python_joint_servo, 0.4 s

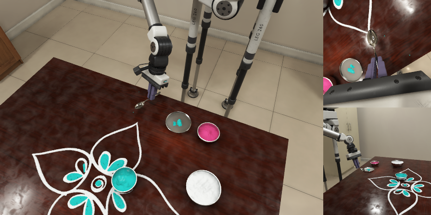R joints 92 107 -110 136 -111 54 76, 597 -173 82, 32 -6 -95, -40 -91 -7, 6. Torso joints 596. Camera 1123 112 812, -54 -24 -81, -41 91 0
arm.servo_j([1.605, 1.865, -1.912, 2.379, -1.932, 0.948, 1.326])
arm.gripper.move(0.006)
torso.move(0.596)

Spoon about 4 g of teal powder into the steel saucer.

arm.servo_j([1.485, 1.817, -1.918, 2.148, -1.932, 1.163, 1.698])
arm.gripper.move(0.000)
